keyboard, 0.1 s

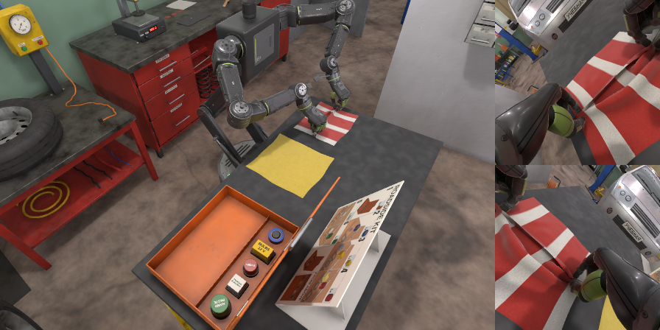R 270 919 1058, -1 100 1, 88 1 -47, 0, tips 16 35 123, 17 54 122, 6 45 63, -10 43 56, -22 42 51. L 400 919 1222, -1 100 0, -63 0 78, 0, tips 16 -34 122, 17 -53 122, 6 -45 63, -10 -43 56, -22 -42 51. Base. Camera 932, -4 73 68, 100 5 0

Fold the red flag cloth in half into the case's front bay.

R> s1 L> r1 e1 x1 index 0 1 0
